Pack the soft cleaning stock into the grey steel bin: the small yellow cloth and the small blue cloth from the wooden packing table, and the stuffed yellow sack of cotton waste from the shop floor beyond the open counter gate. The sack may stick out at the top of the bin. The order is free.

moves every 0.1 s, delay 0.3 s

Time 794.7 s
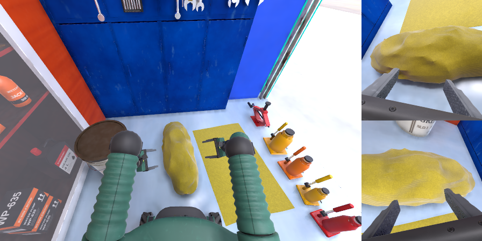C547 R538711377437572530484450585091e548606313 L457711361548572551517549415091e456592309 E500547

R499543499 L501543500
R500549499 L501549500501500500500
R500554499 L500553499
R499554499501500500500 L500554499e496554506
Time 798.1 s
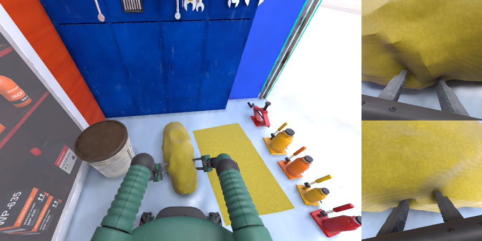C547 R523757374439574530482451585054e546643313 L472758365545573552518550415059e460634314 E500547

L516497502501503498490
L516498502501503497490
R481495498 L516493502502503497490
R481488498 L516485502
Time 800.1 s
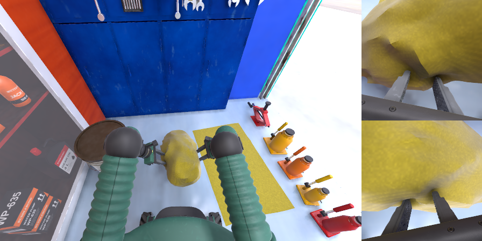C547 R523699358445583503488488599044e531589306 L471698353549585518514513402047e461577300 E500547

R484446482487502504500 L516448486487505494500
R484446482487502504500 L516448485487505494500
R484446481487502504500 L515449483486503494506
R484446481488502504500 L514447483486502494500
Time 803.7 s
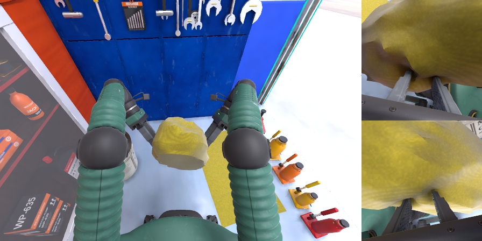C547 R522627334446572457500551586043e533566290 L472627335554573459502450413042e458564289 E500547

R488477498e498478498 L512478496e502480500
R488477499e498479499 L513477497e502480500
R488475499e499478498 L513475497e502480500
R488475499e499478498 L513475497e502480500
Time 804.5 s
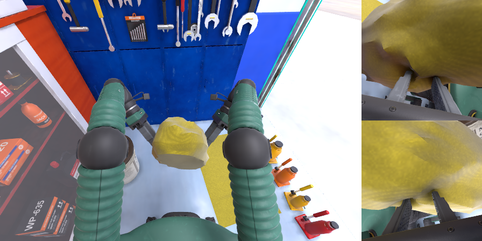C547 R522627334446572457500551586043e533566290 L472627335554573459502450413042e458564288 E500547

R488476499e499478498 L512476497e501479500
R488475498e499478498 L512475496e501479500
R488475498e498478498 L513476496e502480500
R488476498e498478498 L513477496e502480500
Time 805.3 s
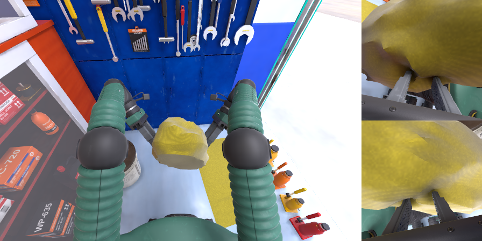C547 R522627333446572457500551586043e533566289 L472627335554573459502450413042e457564288 E500547

R488477498e498479498 L513477496e502480500
R488476499e499479498 L513477497e502480500
R488476499e499479498 L513477497e502481500
R488476498e498479498 L512477496e502481500
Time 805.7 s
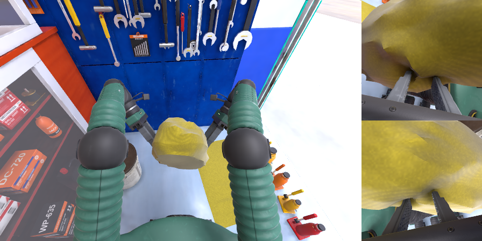C547 R522627334446572457500551586043e532566289 L472627335554573459502450413042e458564288 E500547

R488477498e498479498 L512478496e502481500
R488476498e498479498 L513477496e501480500
R488476498e499479498 L513476497e501480500
R488477498e499479499 L512477497e502481501
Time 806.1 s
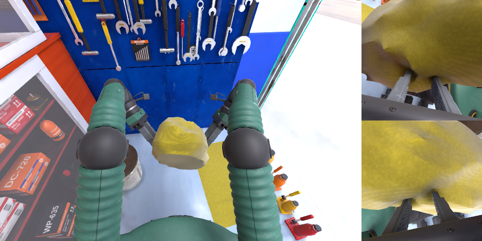C547 R522627334446572457500551586043e533566289 L472627335554573459502450413042e458564288 E500547

R488478498e498479499 L512478496e502481501
R488477498e498479499 L513478496e502480500
R488477498e498479499 L513477496e502480500
R488478498e498479499 L513479496e502481501
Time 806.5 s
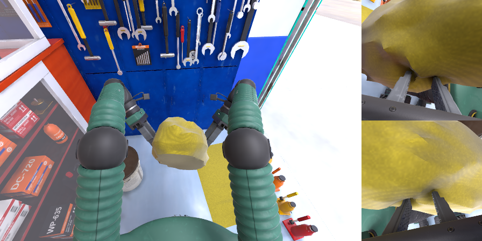C547 R522627333446572457500552586043e533566289 L472627335554573459502450413042e457564288 E500547

R488482498e498480500 L513482496e502481501
R488485499e498484500 L512485497e502485501
R488489499e498489499 L512489497e502491501
R488492498e499494498 L513493496e502496500
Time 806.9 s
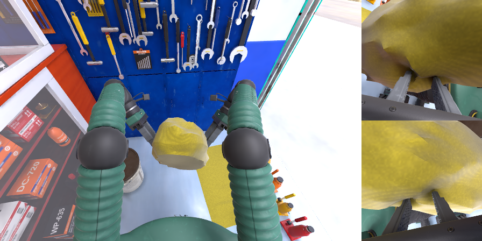C547 R522628333446572457500551586043e532566289 L472628335554573459502450413042e458564288 E500547

L513495496
hold
hold
hold
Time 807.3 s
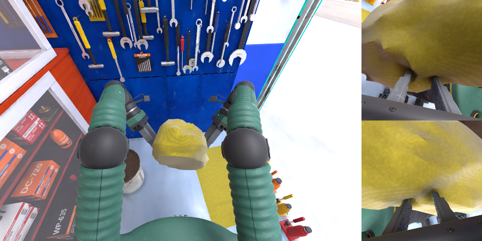C547 R522629333446572457500551586043e532566290 L472629335554573459502450413042e458564288 E500547

hold
B497500501
B493501502
B488502503
B484502504
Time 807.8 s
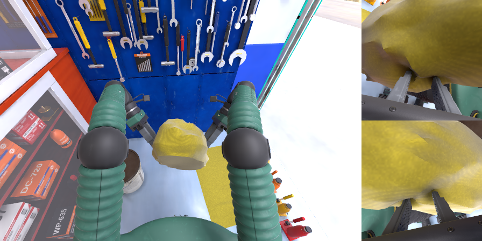C547 R522629333446572457500551586043e532566289 L472629334554573459502450413042e458564288 E500547

B479502506
B475503507
B471503508
B467504509
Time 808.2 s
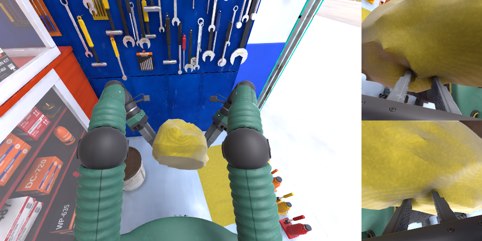C547 R522629333446572457500551586043e533566290 L472629334554573459502450413042e458564289 E500547

B463504510
B459505511
B455505512
B452505512
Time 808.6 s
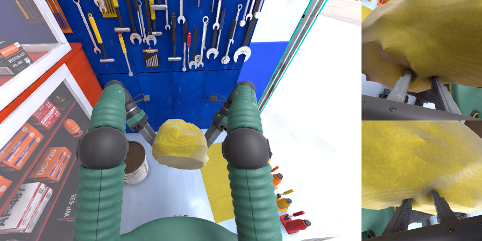C547 R522629333446572457500552586043e533566291 L472629334554573459502450413042e458564290 E500547

B449505513
B446506515
B443506516
B440507516
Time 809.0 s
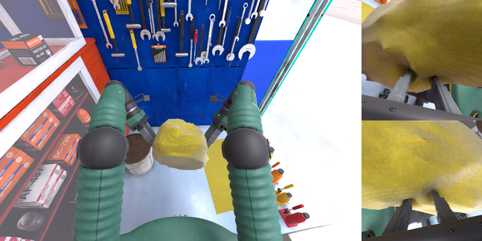C547 R522629333446572457500551586043e533566292 L472629334554573459502450413042e458564291 E500547

B437507517
B435507517
R488496498 B433507518
B432507518
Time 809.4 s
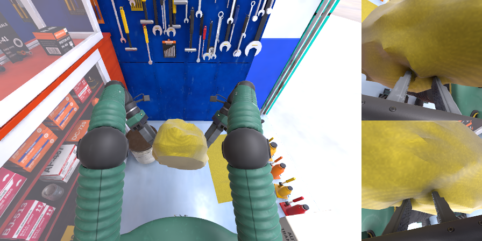C547 R522629333446572457500552586043e533566292 L472629334554573459502450413042e458564292 E500547

B430507519
B429507519
B428507519
B427507520
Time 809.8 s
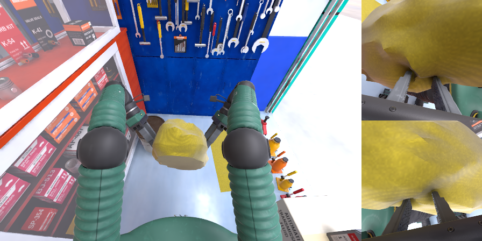C547 R522629333446572457500551586043e534566293 L472629334554573459502450413042e459564292 E500547

B427508520
B427508520
B426508520
B427507519
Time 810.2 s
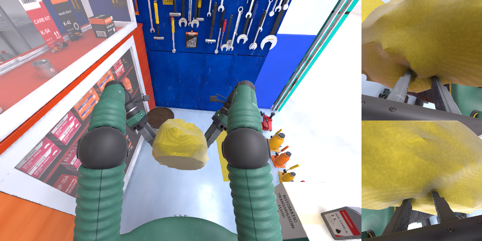C547 R522629333446572457500551586043e534566293 L472629334554573459502450413042e459564293 E500547

B428507519
B428507519
B429508519
B431507519
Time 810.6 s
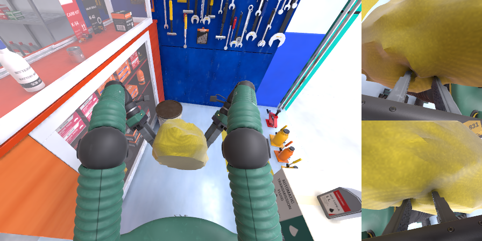C547 R522629334446573457500551586043e534566294 L472629335554573459502450413042e459564293 E500547

B433507518
B435507517
B437507517
B439506517
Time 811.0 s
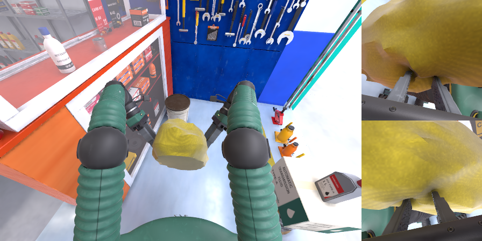C547 R522629334446573457500551586043e534566293 L472629335554573459502450413042e459564293 E500547

B442506516
B445506515
B448506514
B451505513
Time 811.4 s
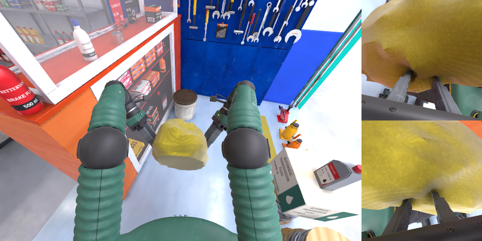C547 R522629334446573457500551586043e534566293 L472629335554573459502450413042e459564292 E500547

B454505512
B458505511
B462504510
B465504509
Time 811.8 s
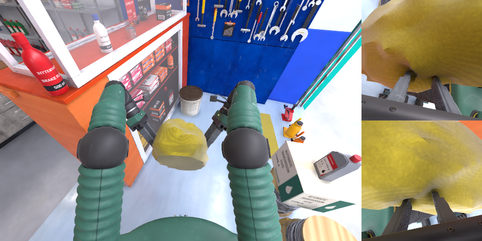C547 R522629334446572457500551586043e533566292 L472629335554573459502450413042e459564292 E500547

B469504508
B474503507
B478502506
B482502505
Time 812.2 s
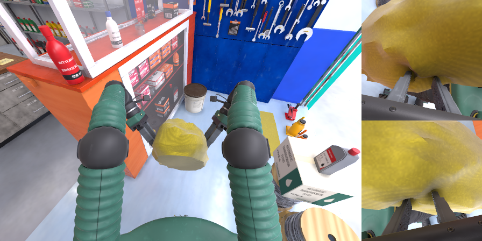C547 R522629334446572457500551586043e533566292 L472629335554573459502450413042e458564291 E500547

B487502504
B491501503
B495500501
B499501502
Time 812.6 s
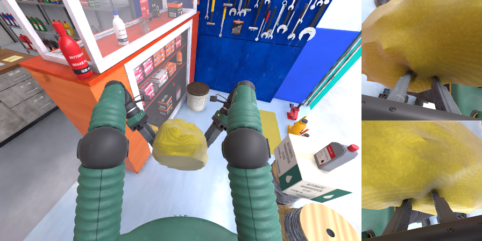C547 R522629334446572457500551586043e533566291 L472629335554573459502450413042e458564290 E500547

B500505510
B500509520
B500514530
B500519540
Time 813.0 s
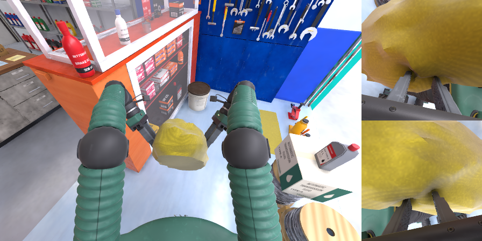C547 R521629334446572457500551586043e532566290 L471629335554573459502450413042e457564289 E500547

B499523549
B499526556
B498529563
B498531569
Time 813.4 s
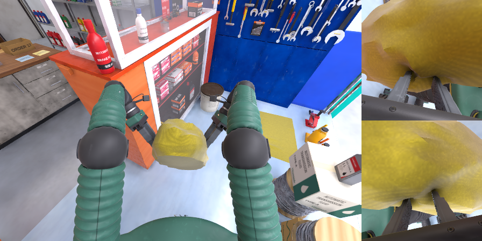C547 R521629333446572457500551586043e533566289 L471629334554574459502450413042e459564289 E500547

B498533574
B498535577
B497535578
B497535578
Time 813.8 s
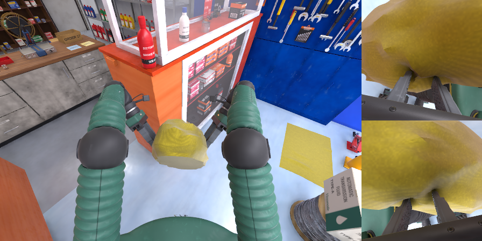C547 R521629333446572457500552586043e535566288 L471629334554573459502450413042e461564289 E500547

B498535576
B498534573
B498531569
B498528563
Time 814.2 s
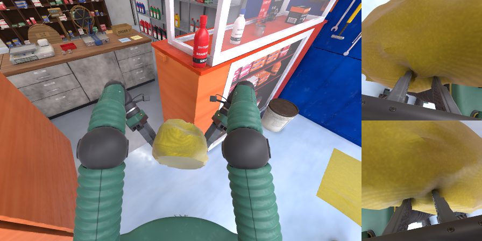C547 R522629333446572457500552586043e536566288 L472629334554573459502450413042e462564289 E500547

B499526556
B499522548
B499518539
R491497498 B499513529
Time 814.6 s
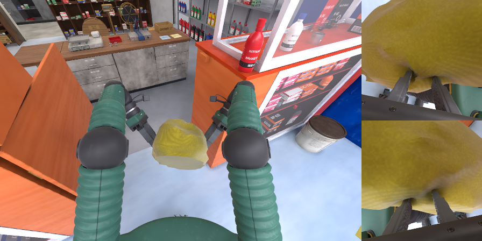C547 R522629333447573457500552586043e536566288 L472629334555573459502450413042e461564289 E500547

B500509519
B500504509
B502501502
B505499500
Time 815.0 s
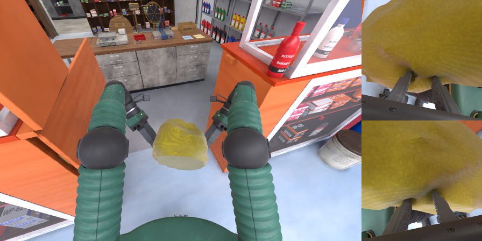C547 R522629333447573457500551586043e535566289 L472629334555573459502450413042e460564289 E500547

L514497497 B509500501
B513501501
B517501501
B520500502
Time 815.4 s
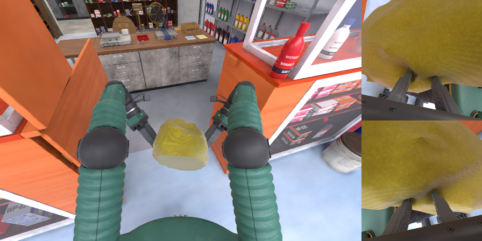C547 R522629334446572457500551586043e533566290 L472629335554573459502450413042e458564288 E500547

B524500503
B528501504
B532501504
B536501504
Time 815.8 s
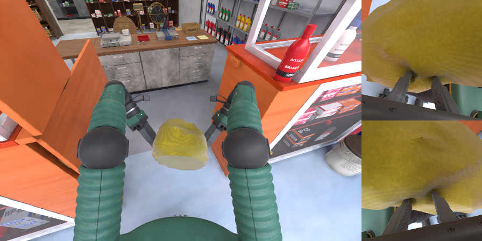C547 R522629334446573457500551586043e533566289 L472629335554573459502450413042e458564288 E500547

B539501505
B542502506
B546502506
B549502506
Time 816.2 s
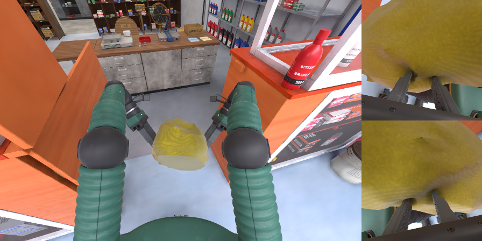C547 R522629334446572457500551586043e533566288 L472629335554573459502450413042e458564287 E500547

B551502506
B554502507
B557502507
B560502507
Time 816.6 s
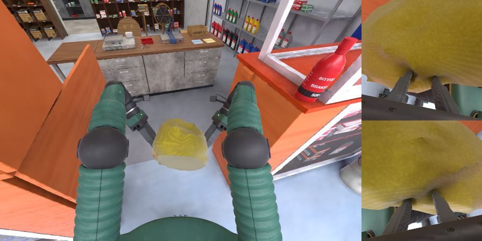C547 R522629334446572457500551586043e533566287 L472629335554573459502450413042e458564286 E500547

B562502508
B564502509
B566503508
B568503508
